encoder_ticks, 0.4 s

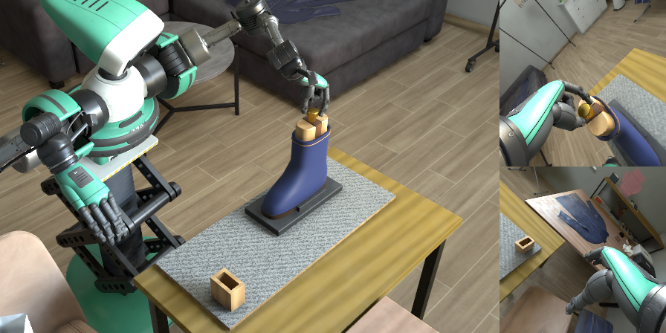R joints 116 88 -63 112 -89 94 -156, 443 -390 378, 0 0 -100, 100 0 0, 96, tips 15 -12 123, 21 106 124, 4 106 125, -13 107 122, -28 104 102. L joints 141 50 -111 99 82 -109 109, 534 297 317, -1 -2 -100, -34 -94 2, 7, tips -1 -31 124, 33 -62 125, 7 -44 69, -10 -41 62, -21 -41 56. Torso joints 175. Camera 1219 -923 1239, -46 63 -63, 80 59 0
3365,3046,1336,3323,1031,3117,275,96,15,-12,123,21,106,124,4,106,125,-13,107,122,-28,104,102,3658,2612,780,3178,2981,804,3286,7,-1,-31,124,33,-62,125,7,-44,69,-10,-41,62,-21,-41,56,175

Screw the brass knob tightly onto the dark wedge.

3365,3047,1336,3323,1031,3117,275,96,15,-12,123,21,106,124,4,106,125,-13,107,122,-28,104,102,3658,2612,779,3179,2980,804,3287,21,15,-21,124,17,-72,125,6,-45,69,-10,-41,62,-21,-41,56,175
